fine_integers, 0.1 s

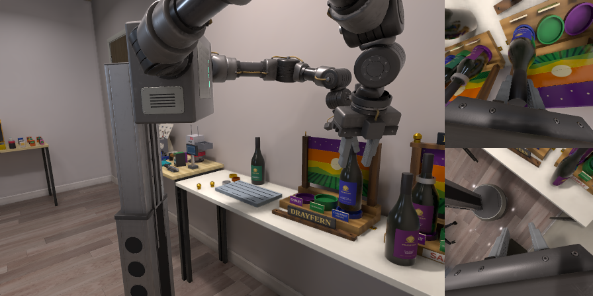R 506 -293 391, -4 34 -94, 99 10 0, 40. L 682 210 315, 33 9 -94, -26 96 0, 29. Base. Camera 287 -896 542, -11 97 -19, 99 11 -4
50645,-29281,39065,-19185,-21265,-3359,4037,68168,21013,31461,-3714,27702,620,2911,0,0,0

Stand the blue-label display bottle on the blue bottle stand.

50595,-29302,39083,-19186,-21269,-3367,4037,68156,20990,31680,-3713,27691,621,2310,0,0,-2
